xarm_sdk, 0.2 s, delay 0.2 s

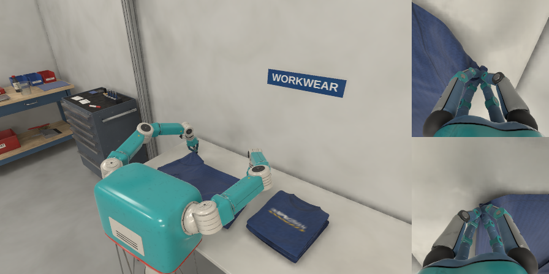R 616 -209 46, 4 1 -100, -70 71 -2, 1, tips 0 -5 124, 10 0 124, 0 9 125, -7 0 126. L 691 268 94, 35 1 -94, 66 71 26, 0, tips 0 5 123, 9 0 124, 0 -8 124, -4 0 127. Base. Camera -490 -671 1014, 71 51 -48, 56 -83 -4
right.set_servo_cartesian([616.3, -209.0, 46.5, -178.8, 2.3, -135.1])
right.set_gripper_position(8)
right.move_thumb(0.0, -5.2, 124.5)
right.move_index(10.5, 0.0, 124.5)
right.move_middle(0.0, 9.4, 125.0)
right.move_ring(-6.8, 0.0, 125.5)
left.set_servo_cartesian([691.2, 267.8, 93.9, 164.7, 14.1, 133.1])
left.set_gripper_position(0)
left.move_thumb(0.0, 5.3, 123.3)
left.move_index(9.5, 0.0, 124.4)
left.move_middle(0.0, -7.8, 124.1)
left.move_ring(-4.3, 0.0, 126.9)
base.move(0.0, 0.0, 0.0)

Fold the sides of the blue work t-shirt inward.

right.set_servo_cartesian([614.3, -209.2, 48.0, -178.8, 2.3, -135.1])
right.set_gripper_position(0)
right.move_thumb(0.0, 21.7, 105.2)
right.move_index(-24.2, 0.0, 95.7)
right.move_middle(0.0, -27.1, 94.5)
right.move_ring(29.3, 0.0, 93.4)
left.set_servo_cartesian([687.9, 267.3, 97.4, 164.8, 14.1, 133.1])
left.move_thumb(0.0, -18.1, 105.5)
left.move_index(-25.1, 0.0, 95.9)
left.move_middle(0.0, 26.7, 94.9)
left.move_ring(35.3, 0.0, 94.4)
